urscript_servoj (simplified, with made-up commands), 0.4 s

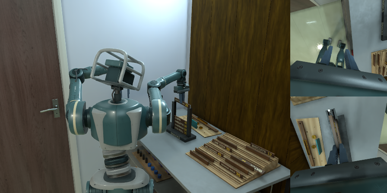R joints 102 -9 91 56 75 98 100, 551 -419 275, -8 -5 -100, -52 85 0, 7. L joints 122 11 -94 83 -59 96 -107, 416 -11 368, 0 0 -100, 0 -100 0, 36. Torso joints 399. Base. Camera -1221 -121 918, 95 -2 -32, -2 -100 -1
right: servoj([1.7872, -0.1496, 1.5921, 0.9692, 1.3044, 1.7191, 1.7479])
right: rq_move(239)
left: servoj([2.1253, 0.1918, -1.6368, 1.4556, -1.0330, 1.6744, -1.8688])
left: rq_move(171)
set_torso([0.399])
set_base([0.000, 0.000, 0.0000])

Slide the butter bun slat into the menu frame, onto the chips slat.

right: servoj([1.7336, -0.1517, 1.5813, 0.9335, 1.2781, 1.7127, 1.7813])
right: rq_move(255)
set_base([0.000, 0.000, -0.0001])
